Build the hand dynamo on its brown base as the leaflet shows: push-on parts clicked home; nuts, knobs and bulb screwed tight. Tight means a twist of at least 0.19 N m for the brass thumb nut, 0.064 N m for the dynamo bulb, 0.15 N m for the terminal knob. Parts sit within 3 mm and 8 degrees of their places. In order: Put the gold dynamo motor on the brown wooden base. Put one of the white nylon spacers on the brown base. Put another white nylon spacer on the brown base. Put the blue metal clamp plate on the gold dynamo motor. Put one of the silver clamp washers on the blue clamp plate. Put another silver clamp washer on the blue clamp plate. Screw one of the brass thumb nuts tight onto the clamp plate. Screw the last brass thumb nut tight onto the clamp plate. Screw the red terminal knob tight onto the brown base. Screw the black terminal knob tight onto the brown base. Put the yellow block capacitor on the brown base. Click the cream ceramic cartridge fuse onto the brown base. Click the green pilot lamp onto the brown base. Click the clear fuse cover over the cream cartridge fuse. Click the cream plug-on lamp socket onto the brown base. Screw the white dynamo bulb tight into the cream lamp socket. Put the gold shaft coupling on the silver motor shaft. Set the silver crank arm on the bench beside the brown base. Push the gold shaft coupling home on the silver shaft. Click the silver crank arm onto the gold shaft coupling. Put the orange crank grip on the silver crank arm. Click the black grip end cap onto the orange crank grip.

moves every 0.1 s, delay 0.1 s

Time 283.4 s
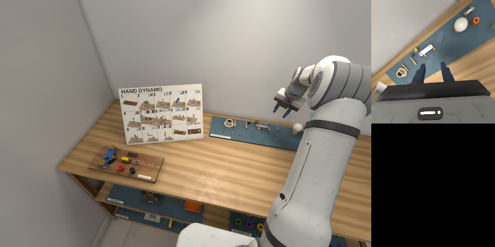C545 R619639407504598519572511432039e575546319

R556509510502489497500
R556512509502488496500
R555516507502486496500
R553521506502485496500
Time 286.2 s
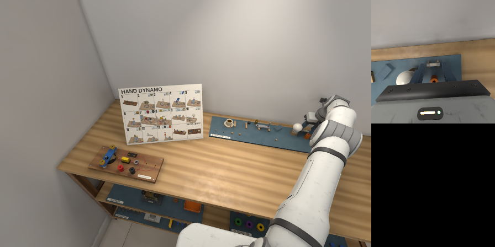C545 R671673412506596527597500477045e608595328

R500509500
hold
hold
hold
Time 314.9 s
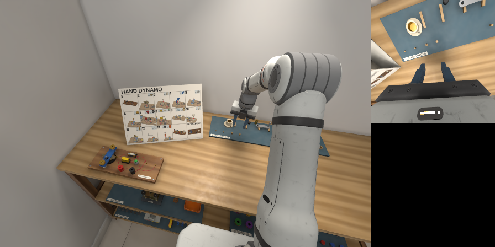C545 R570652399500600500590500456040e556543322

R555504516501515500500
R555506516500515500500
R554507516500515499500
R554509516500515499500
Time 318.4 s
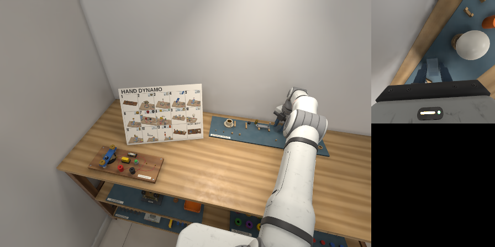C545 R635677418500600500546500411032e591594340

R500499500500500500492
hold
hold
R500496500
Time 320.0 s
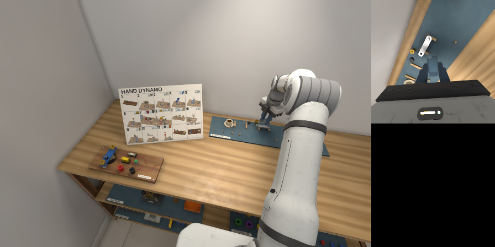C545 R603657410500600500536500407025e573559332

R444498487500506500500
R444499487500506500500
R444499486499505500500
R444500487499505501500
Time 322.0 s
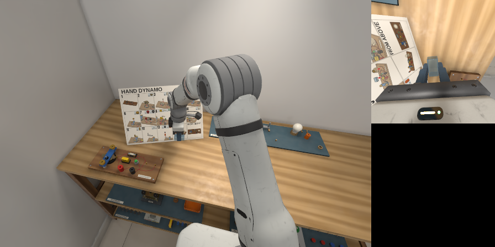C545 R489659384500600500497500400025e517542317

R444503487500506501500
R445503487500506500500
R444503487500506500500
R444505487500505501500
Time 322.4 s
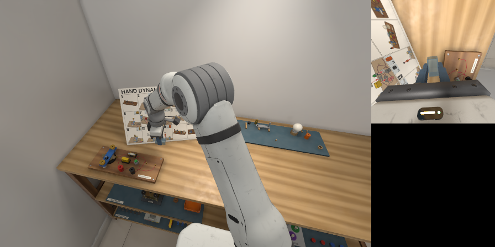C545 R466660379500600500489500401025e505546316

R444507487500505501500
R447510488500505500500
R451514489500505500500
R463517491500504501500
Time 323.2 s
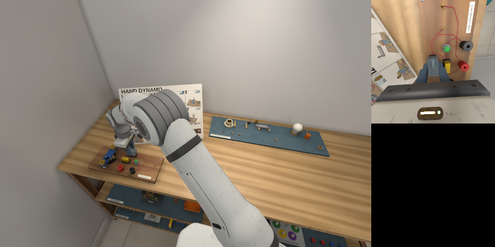C545 R432669371499600500478500403025e486560315

hold
hold
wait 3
R500502500
R500505500
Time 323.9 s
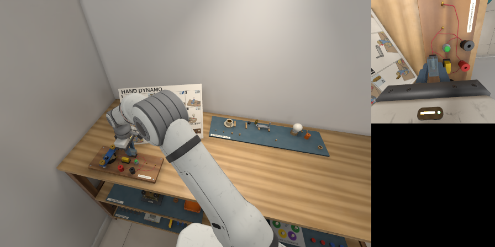C545 R432670372499600500478500403025e486560315

R500506500
R500505500
R500505500
R500506500
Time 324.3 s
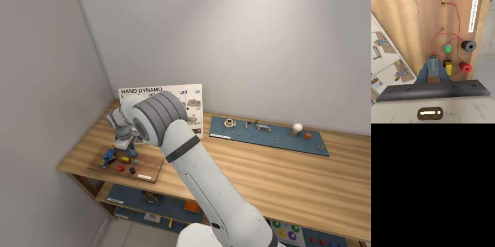C545 R432672372499600500478500403025e485561316

R500508500
R500508500
R500506499
hold
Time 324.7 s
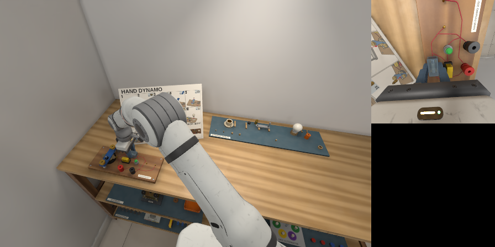C545 R432675372499600500478500403025e485563316

hold
R500506500
R500510500
R501514500
R500516500500500499500
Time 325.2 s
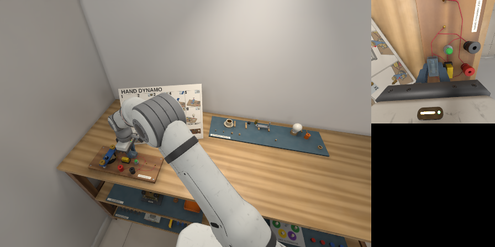C545 R432675372499600501478500403025e484563317

R500516500
hold
hold
R500513500
R500509500
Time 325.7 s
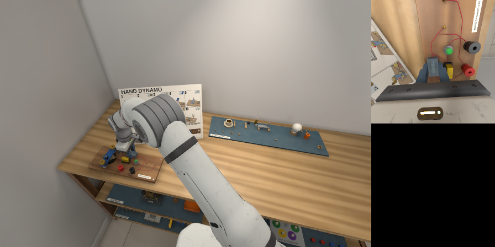C545 R432675372499600501478500403025e483564317

R500505500
R500501500
R500499500
R500498500
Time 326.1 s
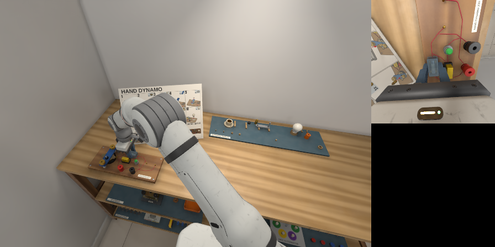C545 R432675372499600500478500403025e484563316

R500497500
hold
hold
R500497500500500500510
R500497500500500500508
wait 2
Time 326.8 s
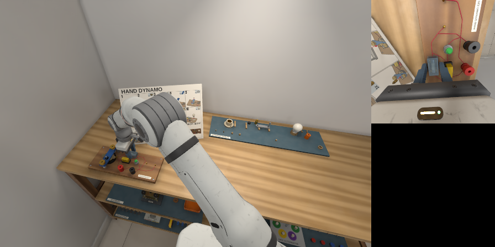C545 R432674372499600501478500403033e485563316

R500496500
R500487500
R505475501500499500500
R514465504500496500500
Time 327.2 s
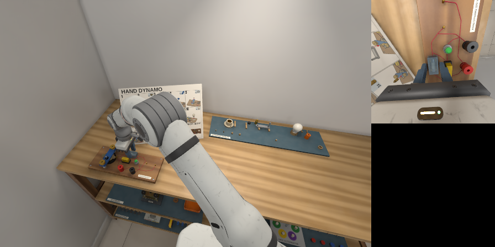C545 R432672372499600500478500403033e485562316

R528464509500492500500
R542471513500488500500
R551482515500486499500
R554489517500485499500
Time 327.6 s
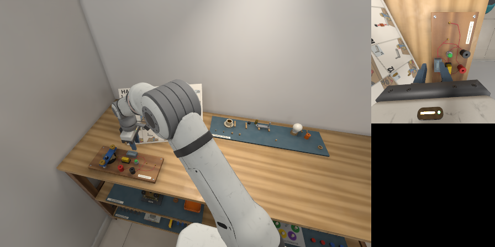C545 R442659375499600501488501401033e493552314

R555493517500485500500
R555495518499485500500
R556496517499484499500
R555496518500484499500
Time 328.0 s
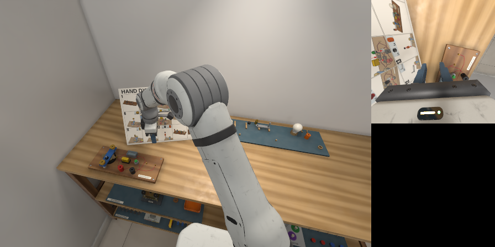C545 R465656382499600500509500400033e505546316

R555497518500484500500
R555497518500484500500
R555498519500484499500
R555499519500484499500
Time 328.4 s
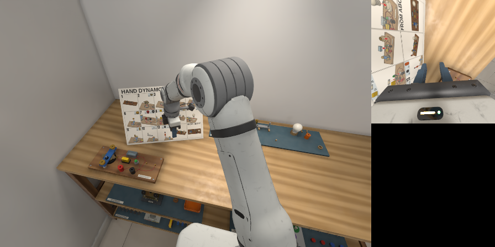C545 R487654389499600500531500405033e516543318

R555499520500485500500
R554500520500485500500
R554500522500484500500
R553501523500483499500
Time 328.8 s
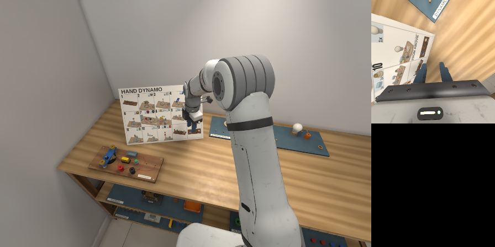C545 R509654397499600500551500414033e527544322

R553502524500483499500
R552504525501484500500
R551505527501484500500
R550506529500484500500
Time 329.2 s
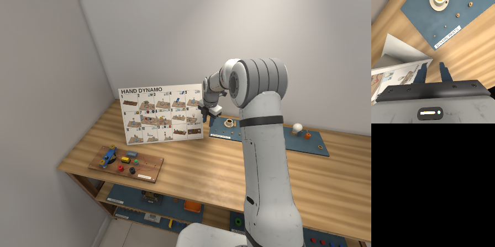C545 R531655406500600500569500428033e537548328

R549507530500483499500
R548509530500483500500
R545512529501484500500
R541517527501486500500
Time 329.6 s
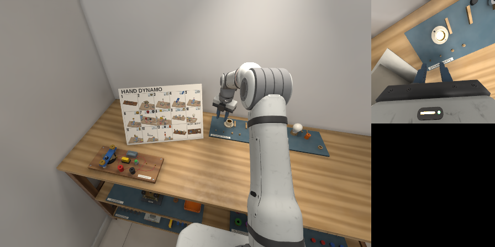C545 R551658418500600500584500446033e547558336

R530519521500490499500
R518519512500494499500
R507514505
R502507501501499500500
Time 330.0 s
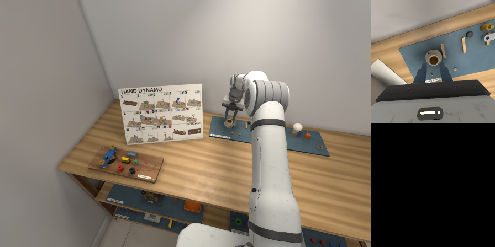C545 R564665427500600499591500459033e554570342

hold
hold
R500499500
hold
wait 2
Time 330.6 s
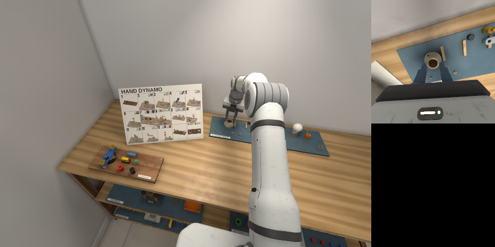C545 R564667427500600500592500460033e554571343

R500500500500500500517
hold
hold
hold
hold
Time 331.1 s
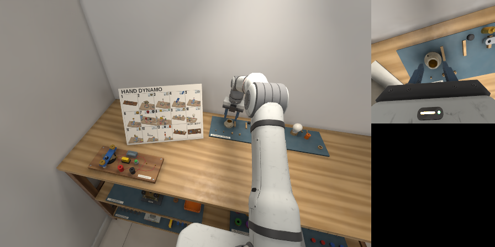C545 R564667427500600500592500460050e554571343

hold
R500502499
R499507499500501500500
R499512500
R499516500500501500500
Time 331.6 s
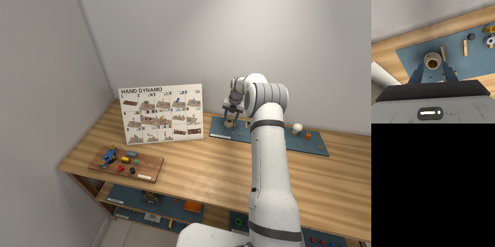C545 R564669427500600500591500460050e554571343

R500516500
R500514499
R500509500
hold
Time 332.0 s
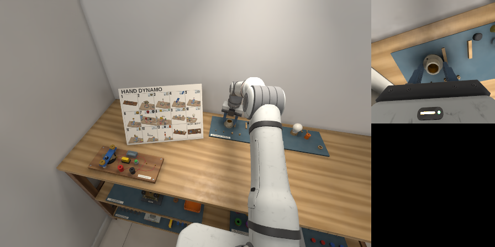C545 R564675427500600500591500459050e554574345

hold
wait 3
R500500500500500500460
R500500499500500500460
R500500499500500500460
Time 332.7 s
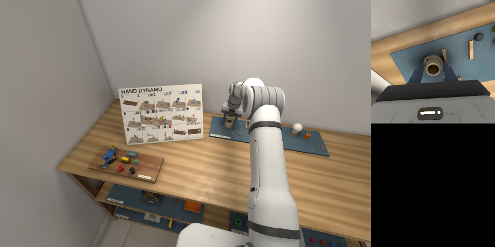C545 R564675427500600500591500459050e554575345

R500499500500500500460
R500500500500500500462
R500500500
R499495499
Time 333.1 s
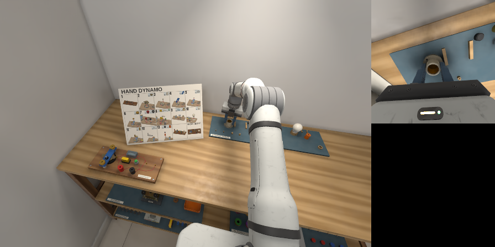C545 R564675427500600500591500459035e554575345

R498487498
R491478493500497500500
R480474483500493500500
R468475474500490500500
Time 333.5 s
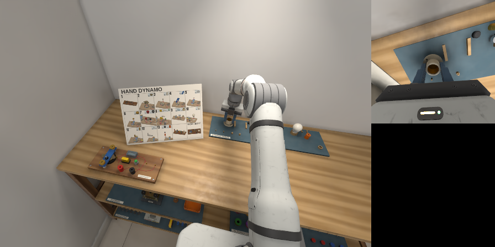C545 R562670425500600500592500461035e553571343

R460481467500488500500
R456487464499487500500
R454491464499486500500
R453492464500486500500
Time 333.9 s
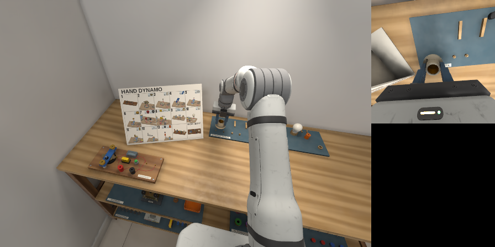C545 R546663412500600500597500478035e546556335

R452493464500486500500
R452494465499486500500
R452496467499486500500
R451497468500486501500
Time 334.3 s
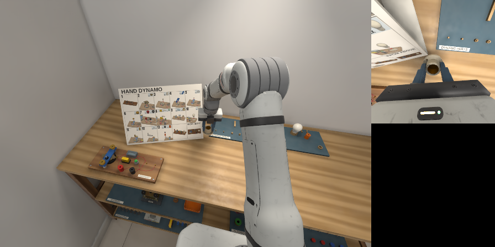C545 R526660398501600500600499498035e536546326

R450497468500486501500
R450497468500486500500
R449498469499486500500
R449499470499486500500
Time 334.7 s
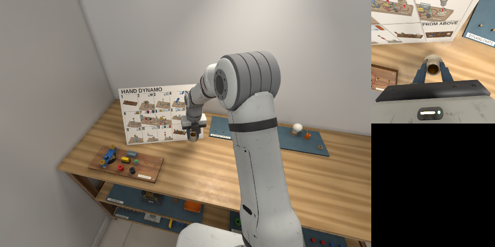C545 R506660385501600501598499517035e526541319

R449500470500486501500
R449500470500486501500
R449501470500486500500
R448502472500486500500
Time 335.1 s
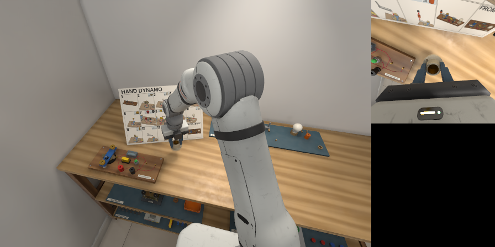C545 R485660373500600500593500536035e516539313

R449504472500486500500
R451507473499486501500
R456513475499488501500
R466518481500491501500
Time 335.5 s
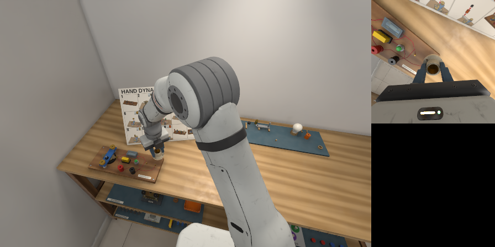C545 R465662362500600500584500554035e506539308

R480519489500495500500
R492515495
R499508499500499500500
hold
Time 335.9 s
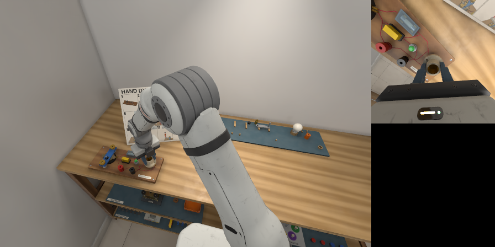C545 R457669358501600500580500559035e498544308

hold
R500499500
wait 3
R500502500
R500504500
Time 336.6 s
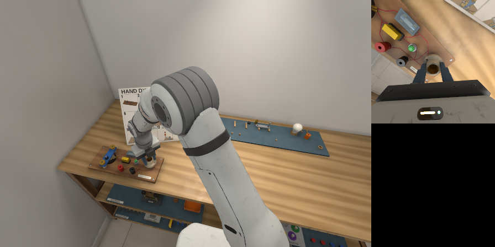C545 R457669358500600500580500560035e498544308

R500505500
R501505500
R501504500
R500504500
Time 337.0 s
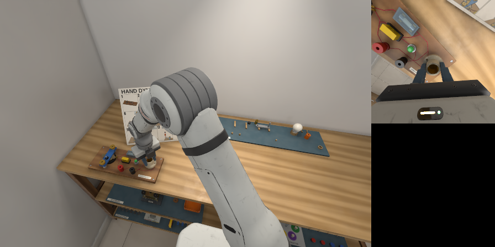C545 R457671358500600500580500560035e498545309

hold
hold
R500502500
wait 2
R500505500
R500508500
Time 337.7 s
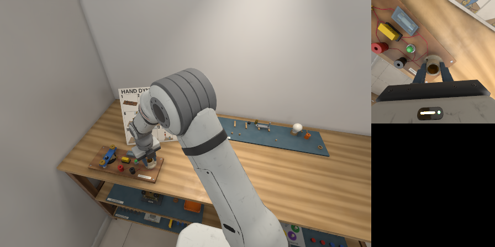C545 R457671358500600500580500560035e497545309

R500511500
R500514500
R500516500
R500517500
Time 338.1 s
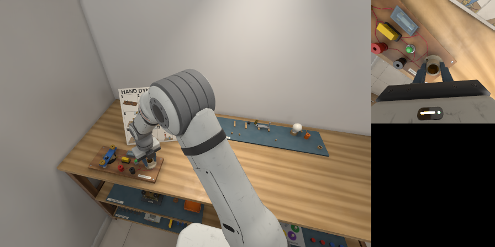C545 R457672359500600501580500560035e497546310

R500514500
hold
hold
R500511499
R500507499
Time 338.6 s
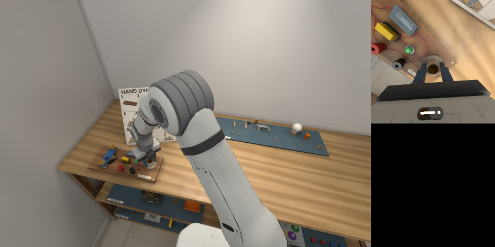C545 R457673359500600500580500560035e496547311

R500504499
R500501499
R500499499
R500497499
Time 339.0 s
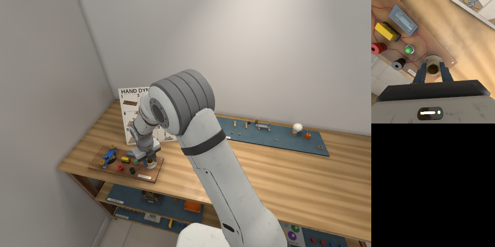C545 R457673358500600500580500560035e497546310

hold
hold
R500497500500500500524
hold
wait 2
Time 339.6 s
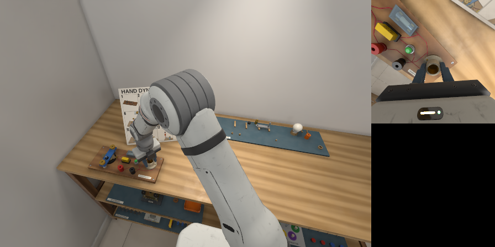C545 R457673358500600501580500560041e497546310

hold
hold
R500496499
R500486499
